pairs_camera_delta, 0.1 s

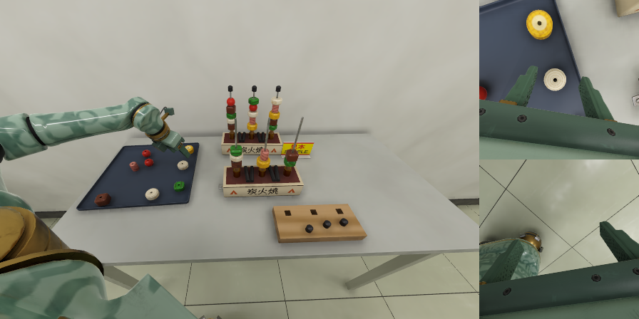R 505 556 398, 0 74 67, 87 33 -37, 110. L -232 -30 622, 18 45 87, 89 31 -34, 60. Base. Head 30 42. Camera 1277, 0 -74 -67

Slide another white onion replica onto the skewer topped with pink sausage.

R: position x=+0 y=+0 z=+0 | L: position x=-1 y=+7 z=+6 | base forward=+0 left=+0 turn_left=+0.0
